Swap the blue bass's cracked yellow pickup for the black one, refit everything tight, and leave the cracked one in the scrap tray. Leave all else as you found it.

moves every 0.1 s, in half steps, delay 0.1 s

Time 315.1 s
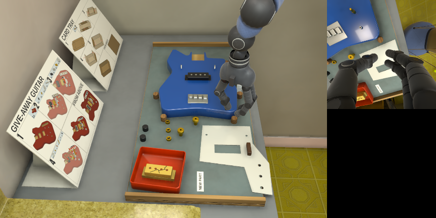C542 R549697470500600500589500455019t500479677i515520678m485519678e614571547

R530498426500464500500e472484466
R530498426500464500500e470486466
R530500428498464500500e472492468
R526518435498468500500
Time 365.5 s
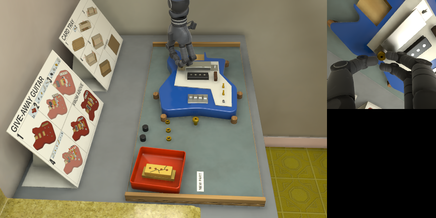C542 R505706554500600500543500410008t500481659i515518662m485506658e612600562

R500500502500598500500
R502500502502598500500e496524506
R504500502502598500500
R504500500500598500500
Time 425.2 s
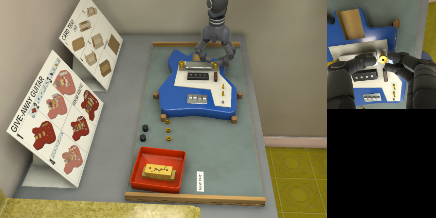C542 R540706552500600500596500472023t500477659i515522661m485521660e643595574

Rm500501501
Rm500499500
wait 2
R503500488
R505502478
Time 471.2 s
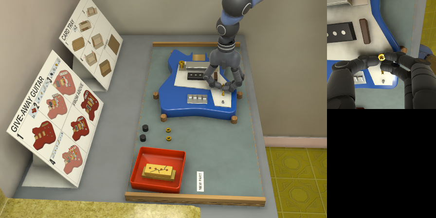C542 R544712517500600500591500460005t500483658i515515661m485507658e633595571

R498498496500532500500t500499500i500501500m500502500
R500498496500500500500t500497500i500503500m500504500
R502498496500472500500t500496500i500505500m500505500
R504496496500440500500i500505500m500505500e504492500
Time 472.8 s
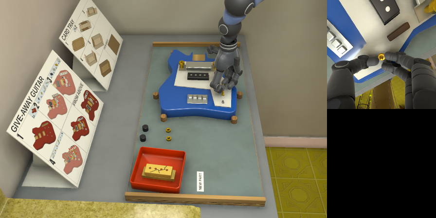C542 R546712518500600500571500571008t500483659i515515660m485509660e635590570

R500498496500508500500t500504498i500496499m500499499
R500496496500516500500t500506497i500494498m500498498
R498496496500540500500i500495498e500504502
R496498496502570500500i500494498m500498499
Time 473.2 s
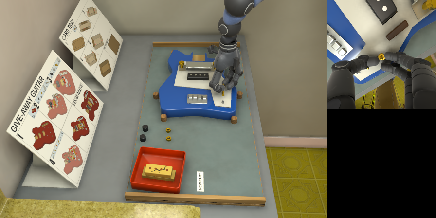C542 R546712518500600500581500559006t500484658i515516660m485508658e635591570

R496498496502588500500t500506497i500493497m500498499
R496498496500592500500e498516506
R496498498500596500500t500506497
R496498498502598500500i500492497
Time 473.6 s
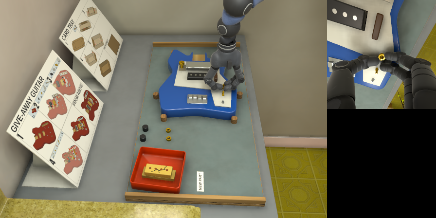C542 R545711517499600500600501495005t500484658i515516661m485506658e634593570

R496498498502592498500t500504498i500494498e492516504
R498498498500566500500t500501499i500498499
R498498498500536500500t500499500i500501500m500501500
R502498498500504500500t500497500i500503500m500503500
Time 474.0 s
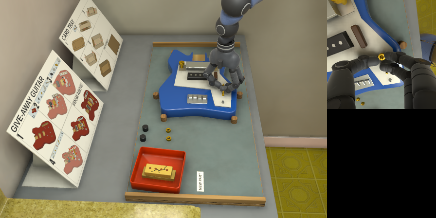C542 R544712518500600500585500447005t500484658i515515661m485506658e633596571

R502498496500474500500t500496500i500505500m500504500
R504498496500442500500t500495500i500506500m500506500e502492498
R506496496500416500500t500498500i500502500m500509502
R508496496500406502500m500509502e508490498
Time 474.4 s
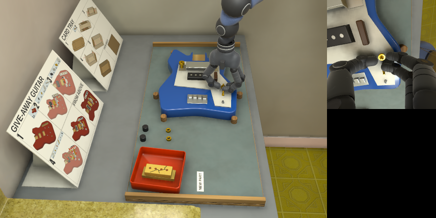C542 R545712517500600500600500493016t500479658i515520661m485514658e633594570

R506496498498404502500e508490498
R506496500498406500500i500499499
R506496500500406500500m500502501
R506498500500422502500t500506500i500494499m500496500e506492498
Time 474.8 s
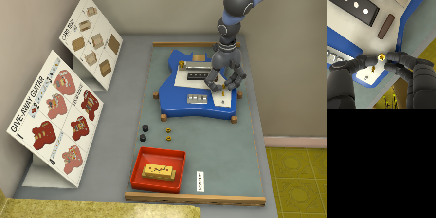C542 R546712518500600500585500553017t500479658i515519660m485518660e634591570

R504498500500454500500i500495500m500496501
R502496498500478500500i500495500m500495500
Rt500499500i500495500m500495500
Ri500500499m500495500
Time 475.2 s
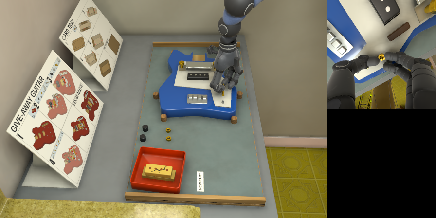C542 R546712518500600500571500571009t500484659i515515660m485514660e635590569

Ri500500499m500495500
Rm500495500
R500498496500506500500t500502499i500498499m500500499
R500498496500514500500t500504498i500496499m500499499
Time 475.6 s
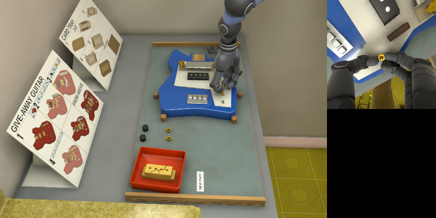C542 R546712518500600500573500568007t500483658i515515660m485509660e635590569

R500498496500536500500t500505498i500495499m500499499
R498498494502568500500m500498499
R496498494502588500500t500505498i500494498m500498499e494514504
R496498496500592500500t500506497i500493498m500498499
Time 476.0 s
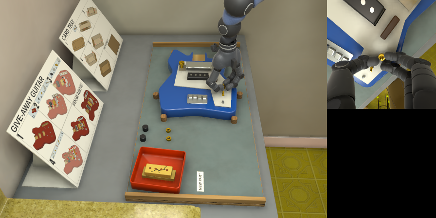C542 R545712517499600500595500531005t500484658i515515660m485507659e634592570

R496498496500594500500i500493497m500498499
R496498498500596498500t500507497i500492497m500498499e494516504
R496498498500594498500t500505498i500494498
R496498498502570500500t500502499i500498499m500501500
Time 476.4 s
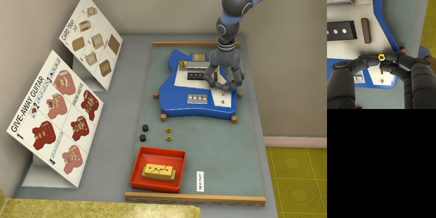C542 R544711518500600500593500462004t500484659i515515661m485506658e633595571

R498500496502538500500t500499500i500501500m500502501
R500500496500506500500t500497500i500502500m500504501
R502498496500478500500t500496500i500504500m500505501e502498500
R504496496500446502500t500495500i500505500m500505500
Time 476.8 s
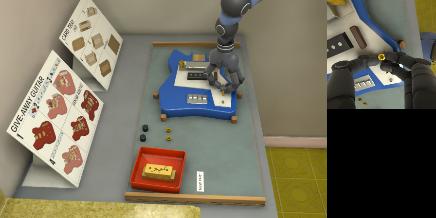C542 R544712517500600500591500459010t500481659i515518661m485510659e633595571

R506496496500418502500t500497500m500509501e506490498
R508498498500406500500t500499500i500501500m500508501
R508496498500404500500i500499499
R508498498498404500500e508492500
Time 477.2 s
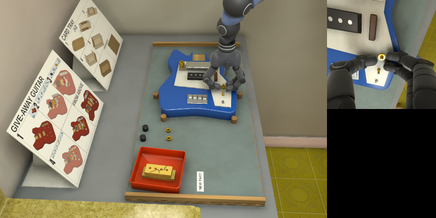C542 R545712517500600500596500527017t500479659i515520660m485518660e634593570

R506498500498404500500e508488498
R504496500500420500500t500506500i500495500m500495501
R504496500500450500500m500495500
R502496498500478500500t500506500i500495500m500495500
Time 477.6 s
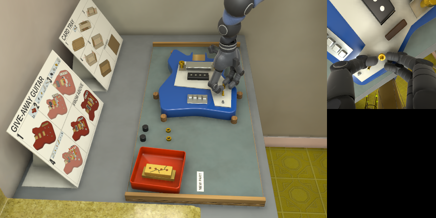C542 R546712518500600500572500569010t500483659i515516660m485514660e634590569

Rt500501500i500495500m500495500
R502498498500498500500t500499499i500499500m500495500
Rm500495500
Rt500501499i500498499m500500499
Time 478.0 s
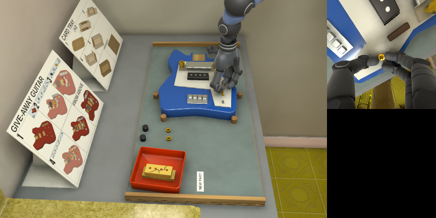C542 R546712518500600500571500571007t500483659i515515661m485510660e635590569

R500498496500506500500t500504498i500496498m500499499
R500498496500514500500t500506497i500495497m500498498
R500498496502534500500t500507497i500494497m500497498e500506504
R498498496502564500500i500493497
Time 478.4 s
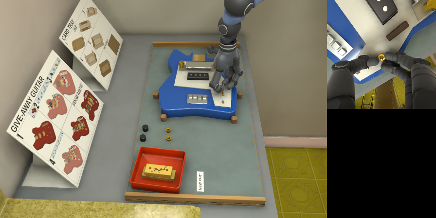C542 R546712518500600500583500556006t500484659i515515661m485507658e634591570

R496498494500586500500m500498499e496514504
R496498496500592500500
R496498496502594500500
R496498498502596500500e494516504
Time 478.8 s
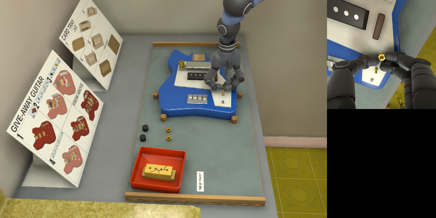C542 R545712517500600500600500499005t500484659i515516661m485506658e633594570

R496498498500594500500t500505497i500494497
R498498498500572500500t500502499i500498499
R498498498500542500500t500499500i500501500m500501500
R500498496500510500500t500498500i500502500m500502500
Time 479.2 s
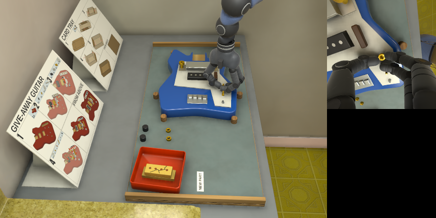C542 R544712518500600500585500448005t500484659i515516661m485506658e633596571

R502498496500482500500t500496500i500504500m500504500e500496498
R504496496500448500500t500495500i500505500m500505500
R506496496500420500500t500497500i500502500m500510502
R508496498500406500500i500500499m500509502e504490498
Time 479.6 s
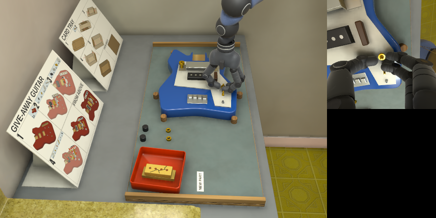C542 R545712517500600500599500489015t500479659i515520661m485514658e633594570

R508496498500406502500e508488498
R506496498498404502500e508490498
R508498500500406500500m500502501
R504496500500416500500t500507500i500495500m500496501
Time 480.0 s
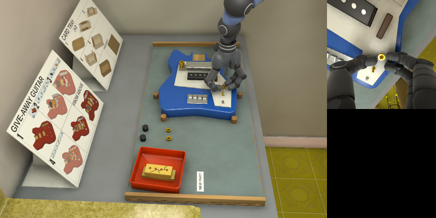C542 R546712518500600500583500556017t500479659i515519660m485518660e634591570

R504498498500446500500
R502498498500474500500i500495500m500495500
Rt500499500i500498500m500495500
Ri500500499m500495500
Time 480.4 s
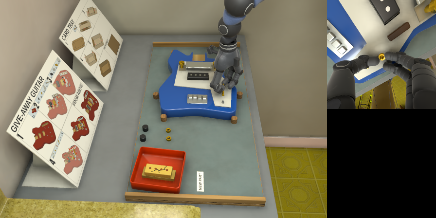C542 R546712518500600500571500571008t500483659i515516661m485512660e634591570

R502498498t500499499m500495500
Ri500499499m500498499
R500498498500504500500t500503498i500497499e502500502
R500498496500512500500m500500499
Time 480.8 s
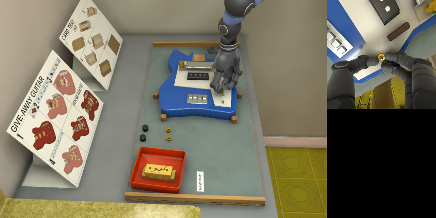C542 R546712518500600500572500569007t500483658i515515660m485509659e635590569

R500496496500530500500i500497499
R498498496500562500500t500503499i500496499m500499500
R496498496502586500500t500504498m500499499e496514504
R496498496502592500500i500495498m500498499
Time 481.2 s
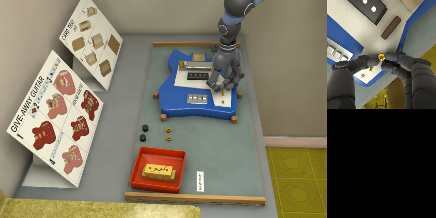C542 R545712517500600500594500535006t500484658i515515660m485509659e634592570

R494498496502594500500t500505498e494514504
R494498498500596500500i500494497m500498499
R496498498500596500500i500495498e496518506
R498498498500574500500t500502499i500498499m500499500
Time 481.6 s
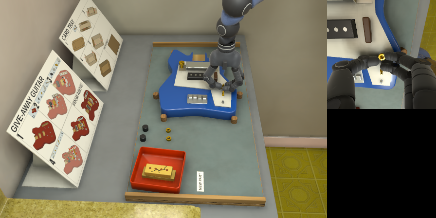C542 R544712517500600500594500465005t500484658i515515660m485507658e633595571

R498498498500544500500t500499500i500501500m500501501
R500498496500512500500t500498500i500502500m500503501
R502498496500486500500t500496500i500503500m500505500
R504498496500452500500t500495500i500505500m500506500e500494498
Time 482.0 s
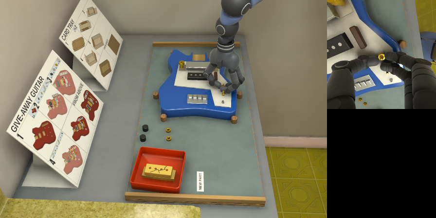C542 R544712517500600500588500452009t500482658i515517660m485509659e633596571

R506496496500422500500t500497500i500503500m500508500
R508496496500406500500i500501500m500507501e504488496
R508496498500404502500m500506501e508490498
R506496500500406502500e508490498
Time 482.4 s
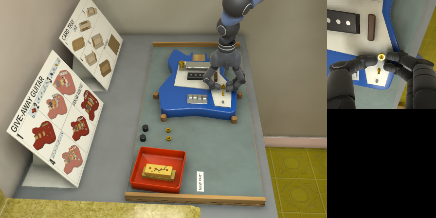C542 R545712517499600500597501524017t500479658i515520660m485518659e634593570

R506498500500406500500m500502501
R506496500500414500500t500506500i500495500m500496501
R504496500500444500500
R502498498500472500500i500495500m500495500
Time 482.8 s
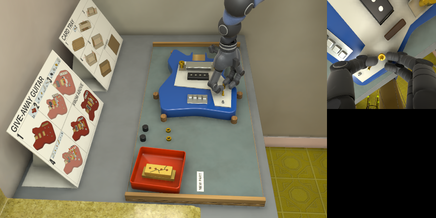C542 R546712518500600500574500567011t500483659i515516660m485516660e635591570

R502498498t500499500i500495500m500495500
R502498498i500499500m500495500e500500500
Rm500495500e500500500
Rm500495500
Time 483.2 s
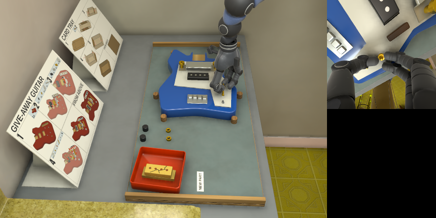C542 R546712518500600500571500570008t500482659i515514661m485511660e635590569

Rt500502499i500497499m500499499
R500496496500506500500t500505498i500495498m500498498
R500496496500514500500t500508496i500492497m500497497
R500498496500530500500i500492496
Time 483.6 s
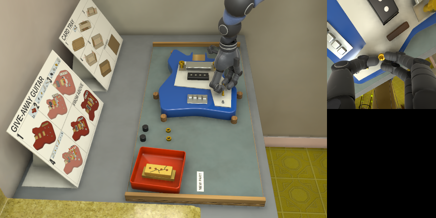C542 R546712518500600500576500565005t500483659i515515661m485507658e635590569

R498498496500548500500t500504498i500494497m500500499
R498498496500558500500m500502501e498510504
R498498496500560500500m500501501
R498498496502560500500t500505497i500493497
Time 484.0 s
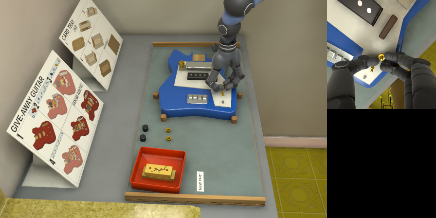C542 R545712517500600500595500532006t500483659i515515661m485507658e634592570

R498498496502560500500t500506496i500492496m500498499
R498498496500558500500t500507495e496510502
R496498496500558500500t500508495i500491495m500497498
R496498496500560500500
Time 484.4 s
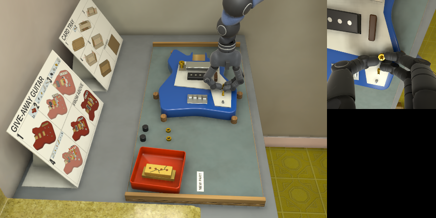C542 R544712517500600500599500488005t500484658i515515661m485506657e633594570

R498498498500560500500t500509495i500489495m500497499
R498498498500544500500e500506502
R500498496502520500500
hold
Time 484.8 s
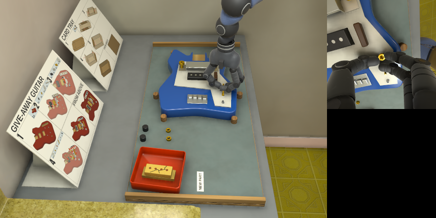C542 R544712517500600501590500457003t500484659i515515661m485503656e633595570

hold
R502498498500500500500
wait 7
R502498496500498500500t500508496i500490495
R502498496500494500500t500504498i500495498
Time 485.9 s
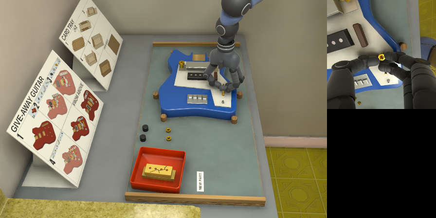C542 R544712518500600500590500457003t500484659i515515661m485503656e633594570

R502498496500484500500t500499500i500501500
R502498496500472500500t500498500i500502500m500502500
R504498496500446500500t500497500i500504500m500504500
R506498496498422502500t500495500i500505500m500505500e508492500
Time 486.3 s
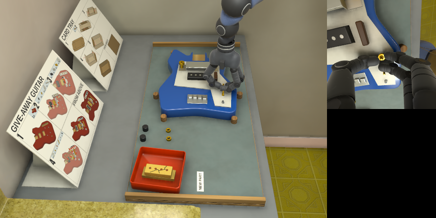C542 R544712517500600500596500473005t500483659i515516661m485504656e633594570

R506496498498412502500i500504500m500512502
R506496498500410502500t500498500i500501500m500511503
R508498500500410500500i500500499m500510503e506492498
R506496500500414500500t500507500i500495499m500498502e504490496
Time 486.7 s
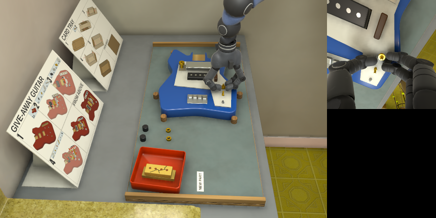C542 R546712517499600500592501538016t500479659i515520661m485515658e634591570

R504496500500440500500i500494499m500497501
R502498498500468500500t500506500m500496501
R502498498500488500500t500499500i500495500m500495500
R502498498i500499500m500495500
